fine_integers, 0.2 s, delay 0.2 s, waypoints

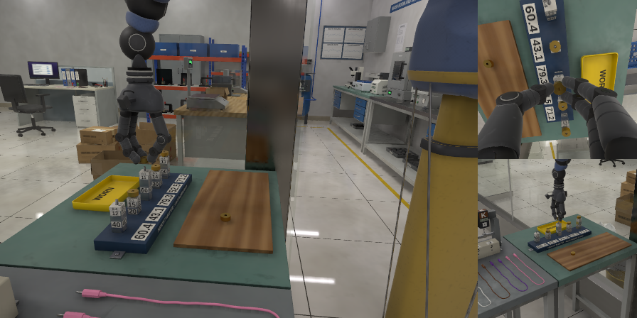R -106 -980 148, 0 0 -100, -38 -92 0, 12, tips 0 -17 175, 15 17 178, -15 17 177. Base. Camera 629 -837 373, -94 12 -31, 12 99 3
-10622,-98027,14813,-30795,6156,-70,1216,0,-1740,17547,1517,1744,17771,-1517,1708,17741,0,0,0

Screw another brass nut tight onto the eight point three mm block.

-10644,-98133,14763,-30847,6065,-132,85,0,-697,17145,1517,850,17474,-1517,948,17497,-7,-5,-6
